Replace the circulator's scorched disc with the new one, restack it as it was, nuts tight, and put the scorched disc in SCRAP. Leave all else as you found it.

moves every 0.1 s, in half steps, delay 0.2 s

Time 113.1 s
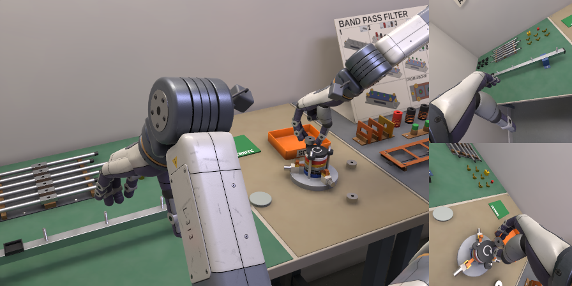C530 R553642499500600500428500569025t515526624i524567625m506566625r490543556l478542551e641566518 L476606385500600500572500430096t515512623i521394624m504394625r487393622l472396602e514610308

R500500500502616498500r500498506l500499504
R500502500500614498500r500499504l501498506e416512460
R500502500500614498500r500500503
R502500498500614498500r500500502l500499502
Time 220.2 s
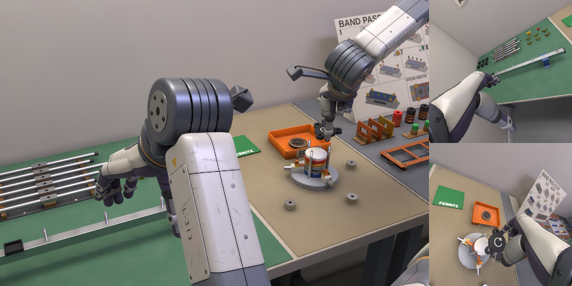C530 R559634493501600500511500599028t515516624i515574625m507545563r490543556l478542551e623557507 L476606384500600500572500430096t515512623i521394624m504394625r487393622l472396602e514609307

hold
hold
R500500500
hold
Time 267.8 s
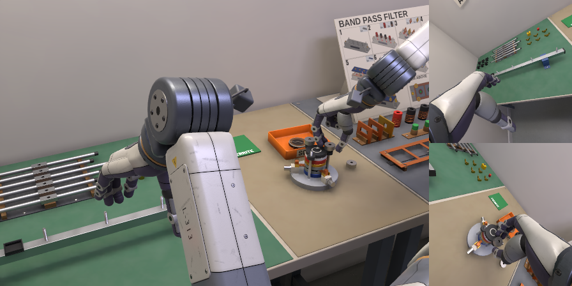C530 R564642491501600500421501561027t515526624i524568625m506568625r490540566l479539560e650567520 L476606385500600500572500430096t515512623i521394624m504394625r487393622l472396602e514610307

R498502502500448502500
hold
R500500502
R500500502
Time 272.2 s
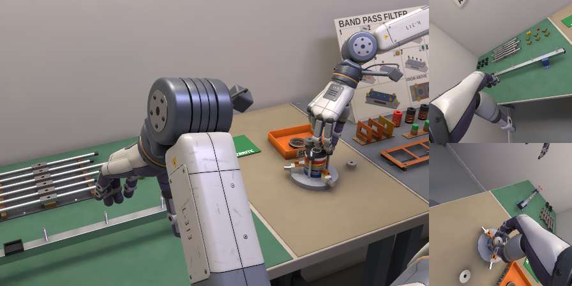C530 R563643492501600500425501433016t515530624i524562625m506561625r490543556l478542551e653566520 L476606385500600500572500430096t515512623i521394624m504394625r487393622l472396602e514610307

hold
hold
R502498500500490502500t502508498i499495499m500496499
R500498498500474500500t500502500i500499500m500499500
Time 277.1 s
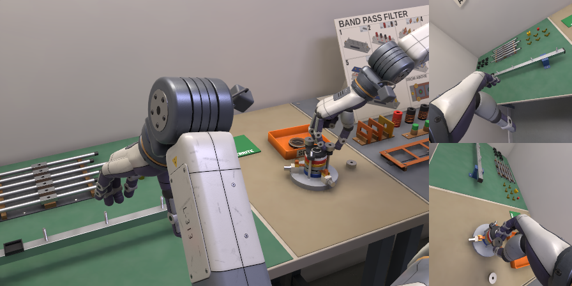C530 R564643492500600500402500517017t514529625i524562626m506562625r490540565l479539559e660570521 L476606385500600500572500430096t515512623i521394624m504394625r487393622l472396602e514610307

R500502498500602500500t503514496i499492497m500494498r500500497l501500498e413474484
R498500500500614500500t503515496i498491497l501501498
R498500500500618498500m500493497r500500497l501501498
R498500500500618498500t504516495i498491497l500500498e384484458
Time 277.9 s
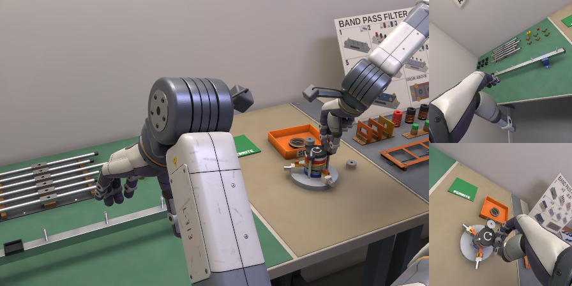C530 R564643492499600499501501600016t514530624i524561625m507561625r491540559l479540553e628563513 L476606385500600500572500430096t515512623i521394624m504394625r487393622l472396602e514610307

R498500500500620500500
R498500500500620500500t505516496r499501499l500501499
R500500500498620500500e474522493
R500500500498620500500
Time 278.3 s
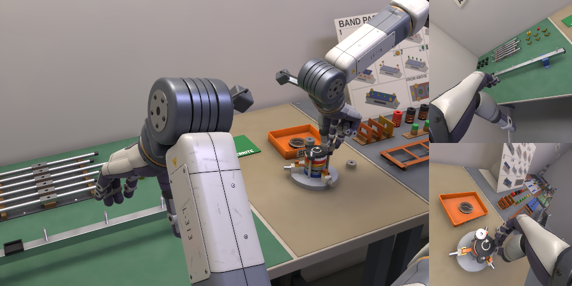C530 R564643492499600500573500568016t514530624i524561626m506561625r491541557l479541552e615564506 L476606384500600500572500430096t515512623i521394624m504394625r487393622l472396602e514610307

R498500500498618500500r500502499
R498500502498618500500
R500500502498620500500
R500500502500620500500
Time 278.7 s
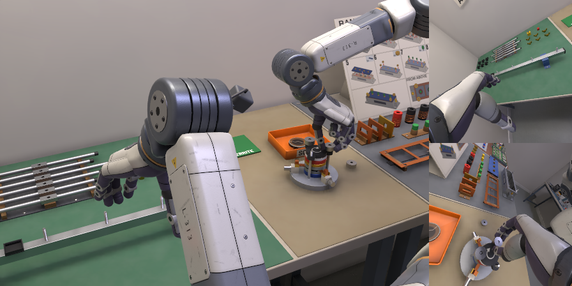C530 R564643491500600500600500493016t515530625i524562626m506561625r490542556l478542551e612569506 L476606384500600500572500430096t515512623i521394624m504394625r487393622l472396602e514610307

R500500502500618500500
R500500502500618502500
R502500502500620502500
R502500502498618502500
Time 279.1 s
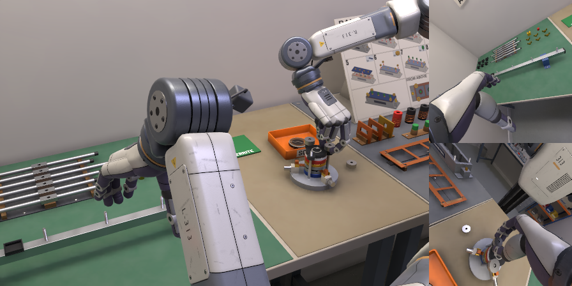C530 R563643492501600501563500422016t515530625i524562626m506561625r490543556l478542551e619572512 L476606385500600500572500430096t515512623i521394624m504394625r487393622l472396602e514610307

R502500502498618502500
R502500500500618502500
R502500500500618502500e600474511
R502500500500612502500e590478504
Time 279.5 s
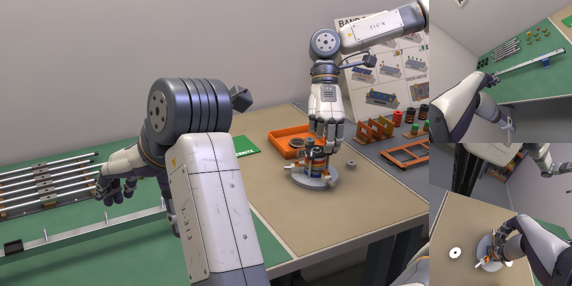C530 R563643492501600500486501401016t515530625i524562626m506561625r490543556l478542551e637571519 L476606385500600500572500430096t515512623i521394624m504394625r487393622l472396602e514610307

R502500500500594502500e570484501
R502500500500570502500e548488498
R500500498500538502500
hold
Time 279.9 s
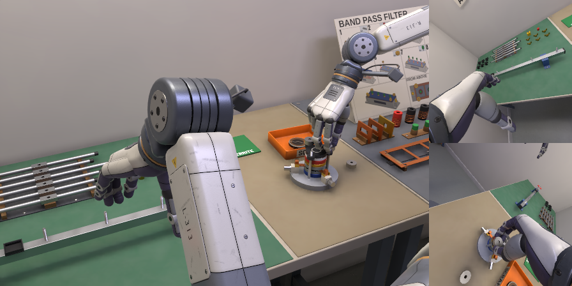C530 R563643492501600500425501434016t515530625i524562626m506561625r490543556l478542551e654566520 L476606385500600500572500430096t515512623i521394624m504394625r487393622l472396602e514610307

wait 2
Rt502510498i499494499m500497499
R500498498t500502500i500499500m500499500
Rt500498500i500502500m500502500
Rt500497500i500504500m500504500
Rt501495499i500507499m500507499r500499501l500499501
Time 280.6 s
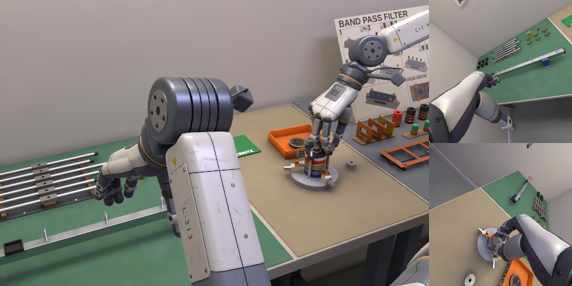C530 R563643492500600500418500443017t514529625i524562626m506561625r490543556l478542551e657565519 L476606385500600500572500430096t515512623i521394624m504394625r487393622l472396602e514610307

Rm500506500r500499502l500500503
Rt501498499r500498506l500499503
R500500502i500501500r500499504l501498506
R500488502t500501500r500498504
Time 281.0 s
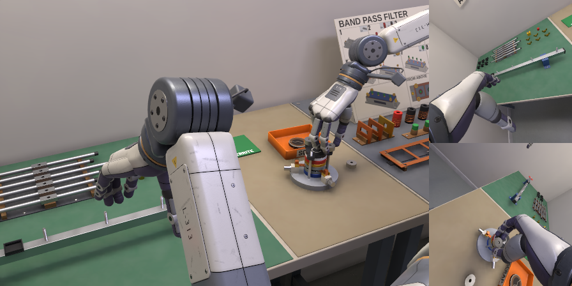C530 R563643492500600500418500442026t515525625i524567625m506566625r490542556l478541551e657565519 L476606385500600500572500430096t515512623i521394624m504394625r487393622l472396602e514610307

R502470500m501500500r500498503l500500503
R504456502500482500500r500499503l500500502
R508454504500450500500l500500502
R511466511500420500500r500500502
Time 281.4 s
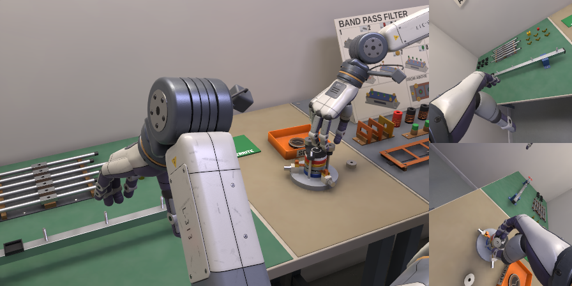C530 R564640492500600500418500442029t515524624i524569625m506568625r490540562l479539558e657564519 L476606385500600500572500430096t515512623i521394624m504394625r487393622l472396602e514610307

R515484515500404500500r500500502
R517502513500396500500
R517512511500392500500r500501501
R517516511500392498500
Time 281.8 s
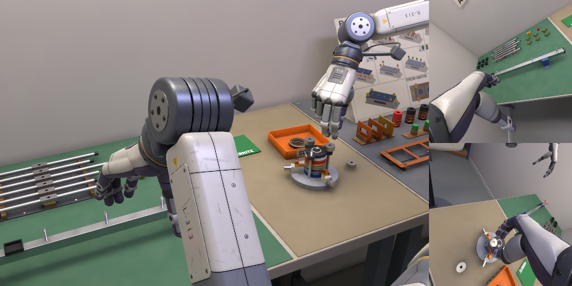C530 R566633494500600501453501412029t515525624i524569625m507568625r490539565l479539559e654570521 L476606385500600500572500430096t515512623i521394624m504394625r487393622l472396602e514610307

R517518513500392498500e417512486
R517520513500392498500
R517520513500394498500
R517522511502394498500
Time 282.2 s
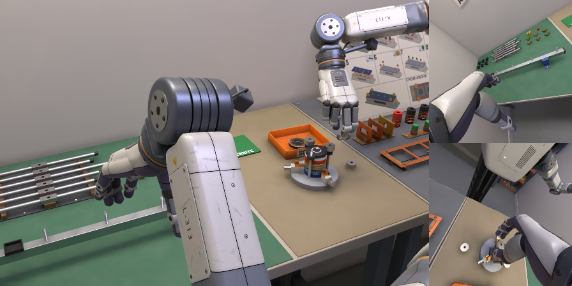C530 R570636496499600500526500403029t515525624i524569625m507568625r490540566l479539559e639576521 L476606385500600500572500430096t515512623i521394624m504394625r487393622l472396602e514610307

R517522513502394500500e453484478
R517522511502392500500e459456470
R517520513502392498500e471454473
R517518511502392498500e485462479
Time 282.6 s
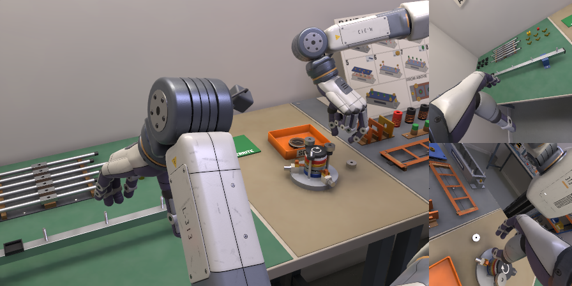C530 R573640498499600499584500446029t515525624i524569625m507568625r490540566l479539559e628576517 L476606385500600500572500430096t515512623i521394624m504394625r487393622l472396602e514610307

R517520513500394500500e497462484
R517522513500394500500e510468493
R519524513500394500500e524480503
R519530513500396500500e535492512
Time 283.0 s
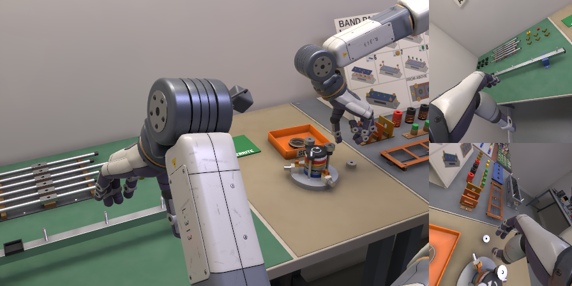C530 R577644501500600500598500518029t515525624i524569625m507568625r490540566l479539559e624568513 L476606385500600500572500430096t515512623i521394624m504394625r487393622l472396602e514610307

R517536511500400500500e539502516
R514542509500418498500e535520522
R508544504500446500500
R504536502500470500500
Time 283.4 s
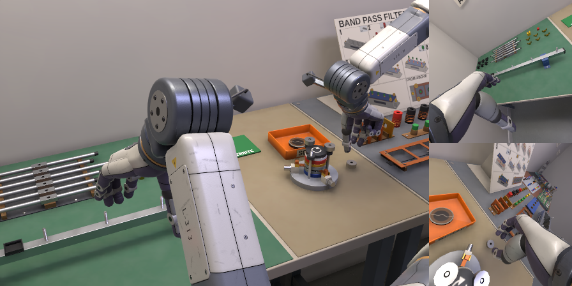C530 R581650503500600500561500579029t515525624i524569625m507568625r490540566l479539559e631565515 L476606385500600500572500430096t515512623i521394624m504394625r487393622l472396602e514610307

R502518502
hold
hold
hold
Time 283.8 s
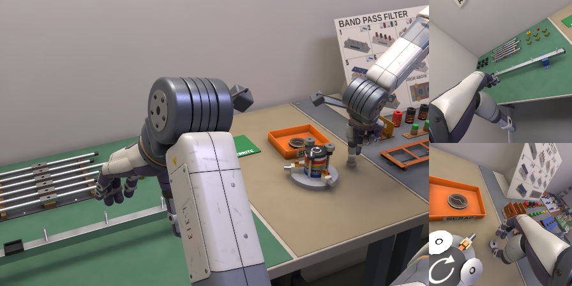C530 R582657504501600500538500593029t515525624i524569625m507568625r490540566l479539559e634569517 L476606385500600500572500430096t515512623i521394624m504394625r487393622l472396602e514610307

R500508498
R498516498502500502500
R498520498
R498518500
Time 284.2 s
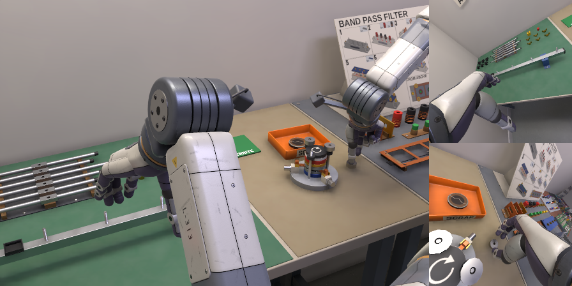C530 R582658504500600500538500592029t515525624i524569625m507568625r490540566l479539559e634569517 L476606385500600500572500430096t515512623i521394624m504394625r487393622l472396602e514610307

R500518500
R500518500
R500512500
hold
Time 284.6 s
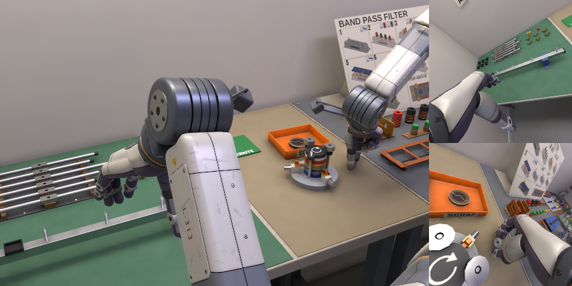C530 R582661504500600500538500592029t515525624i524569625m507568625r490540566l479539559e632572517 L476606385500600500572500430096t515512623i521394624m504394625r487393622l472396602e514610307

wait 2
Rt500505500i500496500m500495500
hold
Ri500496500
Rt500504500i500495500m500495500
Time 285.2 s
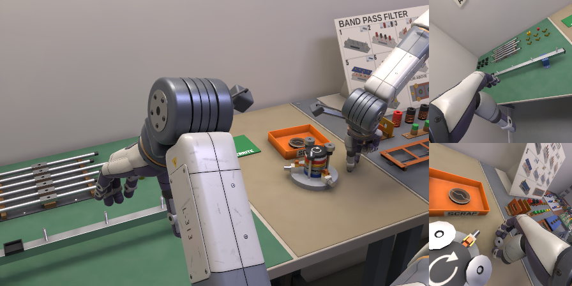C530 R581662504500600500538500592027t515525624i524568625m507568625r490540566l479539559e631573518 L476606385500600500572500430096t515512623i521394624m504394625r487393622l472396602e514610307

Rt500499500m499500500
Ri500495500
Rt500502500i499500500m500498500
Rt501509498i499498499m500495499r500500499l500500499
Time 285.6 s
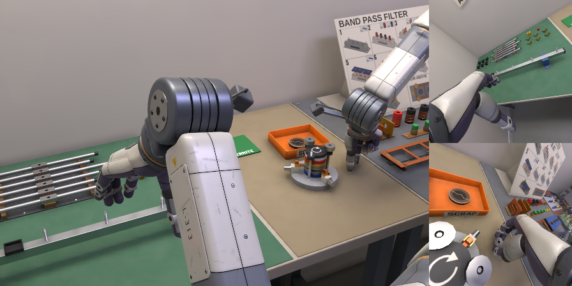C530 R581662504500600500538500592019t515529625i524563625m507563626r490540566l479539559e631573518 L476606385500600500572500430096t515512623i521394624m504394625r487393622l472396602e514610307

Rt501511497r500500497l501500497
Rt500509498
Rt500509498i499496499m500495498r500500497
Rt500509498i499495499m500494498r500500497l500500498
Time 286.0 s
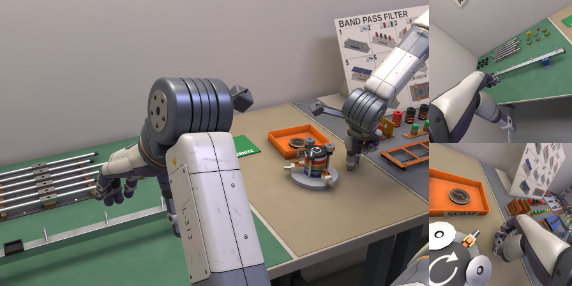C530 R581662504500600500538500592018t516530624i524562625m506563626r490540565l479539558e631573518 L476606385500600500572500430096t515512623i521394624m504394625r487393622l472396602e514610307

Rt500510497m500494497l500500498
Rr500500497l500500498
Rt500511497r500500497l500501498
R500498500l500501498
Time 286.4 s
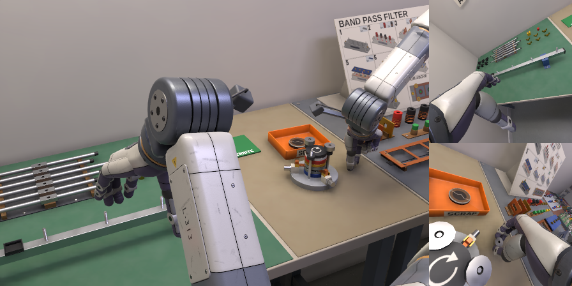C530 R581662504500600500538500592017t515530624i523562625m506563626r490540561l479540555e631573518 L476606385500600500572500430096t515512623i521394624m504394625r487393622l472396602e514610307

R500484500r500501497l500501498
R500466500m500493497l500501498
R498442498500496500500t501512497i499495498
R494426494500486500500r499501499l500501499
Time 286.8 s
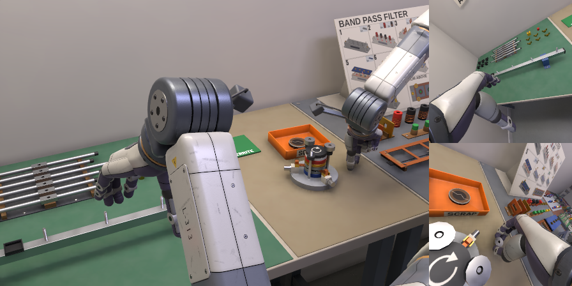C530 R582661504500600500538500592017t515530624i523562625m506563625r491540558l479541553e632572518 L476606385500600500572500430096t515512623i521394624m504394625r487393622l472396602e514610307

R479418487500458500500l500501499
R463424478500428500500r499501499
R453438472500408498500t501514496r500502499e540464494
R450452467500400498500i499494498m499492497e544476498
